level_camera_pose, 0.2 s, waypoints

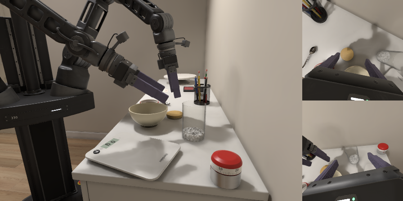R 26 123 535, 83 55 2, 1 1 -100, 110. L 90 164 717, 18 98 -1, 2 -1 -100, 94. Camera 282, -1 27 96, 100 4 0
R507531384583555502501501400110 L523541429518598499502499400094

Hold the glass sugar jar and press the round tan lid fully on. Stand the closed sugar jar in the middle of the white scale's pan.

R513535384586551505506500400110 L522549435515599501505500400094
